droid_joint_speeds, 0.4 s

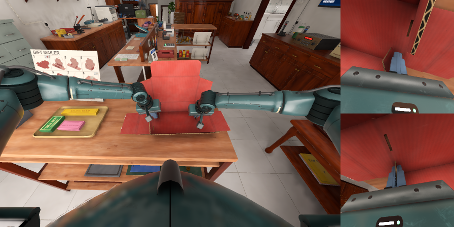R joints 85 36 -106 99 54 -62 75, 546 -144 26, 47 1 -88, -1 100 0, 2. L joints 93 28 -114 91 82 -50 68, 538 83 29, 28 -21 -94, 2 98 -21, 0. Torso joints 374. Base. Head 0 46. Camera 108 1 484, 70 0 -71, 0 -100 0

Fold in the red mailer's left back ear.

[0.00, 0.00, 0.00, 0.00, 0.00, -0.01, 0.01, 1.00, -0.02, -0.42, -0.03, -0.34, -0.29, -0.13, 0.27, 1.00, 0.000, 0.000, 0.000, 0.000, 0.00, 0.00]
